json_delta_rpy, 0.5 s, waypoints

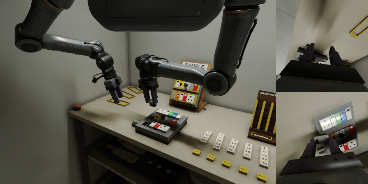R 327 11 118, 2 -20 -98, -66 -74 13, 44. L 335 188 122, 7 -28 -96, 99 -13 11, 52. Base. Camera -560 -12 500, 93 10 -35, 10 -99 -1

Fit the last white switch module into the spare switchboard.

{"right": {"position": {"x": -29.9, "y": -4.7, "z": -6.9}, "rotation": {"roll": 8.2, "pitch": 0.6, "yaw": -56.0}, "grip": 0.36}, "left": {"position": {"x": -0.1, "y": -0.3, "z": -0.1}}, "base": {"forward": -0.1, "left": -0.1, "turn_left": 0.0}}
